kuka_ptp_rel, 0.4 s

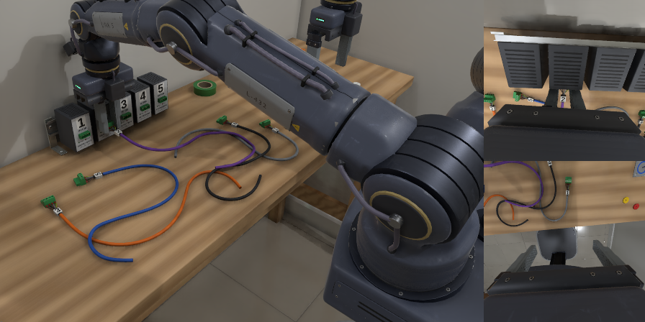R joints -23 16 3 115 -22 60 38, 361 -114 206, 0 0 -100, 0 -100 0, 110. L joints -3 75 0 31 -20 75 7, 692 166 56, 1 -1 -100, -3 -100 1, 19. Torso joints 519. Camera -7 638 558, 48 -65 -58, -78 -63 6

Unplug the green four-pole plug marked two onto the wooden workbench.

R: PTP_REL {A1 -0.02, A2 -0.06, A3 0.01, A4 0.08, A5 -0.01, A6 -0.02, A7 0.04}
L: PTP_REL {A1 -0.15, A2 -1.17, A3 -0.16, A4 2.51, A5 -0.14, A6 -1.67, A7 0.43}
L: GRIP(0.2)
